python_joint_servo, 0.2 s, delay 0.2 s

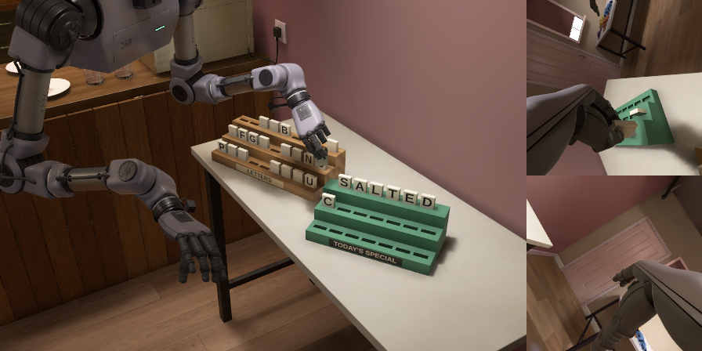R joints -22 16 126 144 50 -150, 421 -326 213, 38 -48 -79, 86 -13 49, 96, tips 15 -12 123, 26 105 124, 5 106 125, -16 106 122, -40 102 103. L joints -15 9 126 28 -67 -67, 418 254 199, 45 22 -87, -46 89 -2, 7, tips 15 -35 125, 21 -58 125, 5 -56 126, -12 -43 56, -28 -40 51. Torso joints 645. Base. Camera 975 -1012 965, -43 74 -52, 87 48 -4
right.servo_j([-0.385, 0.272, 2.198, 2.519, 0.869, -2.616])
right.gripper.move(0.096)
right.move_thumb(0.015, -0.012, 0.123)
right.move_index(0.026, 0.105, 0.124)
right.move_middle(0.005, 0.106, 0.125)
right.move_ring(-0.016, 0.106, 0.122)
right.move_little(-0.040, 0.102, 0.103)
left.servo_j([-0.257, 0.155, 2.198, 0.488, -1.177, -1.172])
left.gripper.move(0.007)
left.move_thumb(0.015, -0.035, 0.125)
left.move_index(0.021, -0.058, 0.125)
left.move_middle(0.005, -0.056, 0.126)
left.move_ring(-0.012, -0.043, 0.056)
left.move_little(-0.028, -0.040, 0.051)
torso.move(0.645)
base.move(0.000, 0.000, 0.000)

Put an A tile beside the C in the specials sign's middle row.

right.servo_j([-0.386, 0.272, 2.198, 2.522, 0.869, -2.615])
left.servo_j([0.001, -0.073, 1.886, 0.385, -1.316, -1.867])
left.gripper.move(0.000)
left.move_thumb(0.016, -0.045, 0.121)
left.move_index(0.021, -0.054, 0.124)
left.move_middle(0.005, -0.048, 0.122)
left.move_ring(-0.012, -0.043, 0.055)
left.move_little(-0.028, -0.040, 0.050)
